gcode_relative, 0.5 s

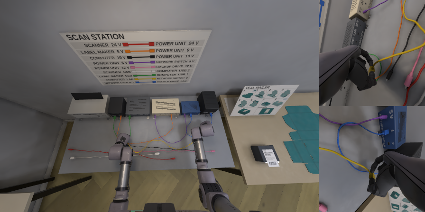R 379 -386 77, -27 -62 -74, 87 17 -46, 4, tips 14 33 108, 22 58 110, 5 45 63, -12 43 56, -28 40 51. L 309 279 59, 0 42 -91, -89 41 18, 4, tips 15 -34 108, 22 -60 109, 5 -45 63, -12 -43 55, -28 -40 51. Base. Head 0 66. Camera 219 0 934, 41 0 -91, 0 -100 0

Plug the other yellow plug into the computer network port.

T1 G91 G1 X41.3 Y20.1 Z-1.6 A13.4 B-2.6 C27.1 S0.0
T2 G91 G1 X57.3 Y-62.3 Z7.7 A0.5 B-10.5 C-28.1 S0.0
